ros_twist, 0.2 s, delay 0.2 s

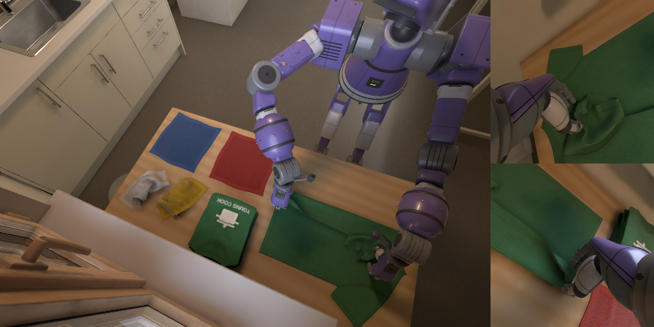R 544 -172 868, -45 -1 -89, 89 1 -45, 41, tips 15 19 124, 21 75 125, 4 75 126, -13 74 121. L 643 180 864, -42 -4 -90, -90 -9 43, 40, tips 15 -19 124, 21 -75 125, 4 -74 125, -13 -75 122. Base. Camera 869 -120 1816, -37 -24 -90, -40 91 -8

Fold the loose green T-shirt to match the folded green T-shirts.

right_twist: {linear: {x: 0.021, y: 0.000, z: 0.063}, angular: {x: 0.00, y: -0.26, z: 0.00}}
right_gripper: {position: 0.041}
right_thumb: {thumb_x: 0.000, thumb_y: 0.000, thumb_z: 0.000}
right_index: {index_x: 0.000, index_y: 0.000, index_z: 0.000}
right_middle: {middle_x: 0.000, middle_y: 0.000, middle_z: 0.000}
right_ring: {ring_x: 0.000, ring_y: 0.000, ring_z: 0.000}
left_twist: {linear: {x: 0.018, y: -0.003, z: 0.064}, angular: {x: -0.02, y: -0.22, z: -0.09}}
left_gripper: {position: 0.041}
left_thumb: {thumb_x: 0.000, thumb_y: 0.000, thumb_z: 0.000}
left_index: {index_x: 0.000, index_y: 0.000, index_z: 0.000}
left_middle: {middle_x: 0.000, middle_y: 0.000, middle_z: 0.000}
left_ring: {ring_x: 0.000, ring_y: 0.000, ring_z: 0.000}
cmd_vel: {linear: {x: 0.000, y: 0.000}, angular: {z: 0.00}}
